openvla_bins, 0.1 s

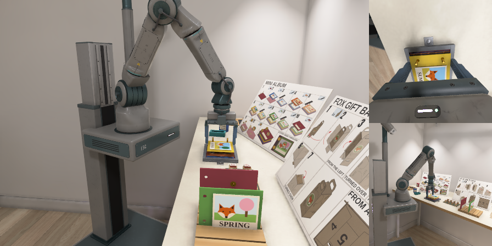R 147 73 999, -1 97 23, 99 4 -12, 99. Base. Camera 370, 0 -97 -26

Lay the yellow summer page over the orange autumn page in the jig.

128 128 128 128 128 128 210 128 128 128
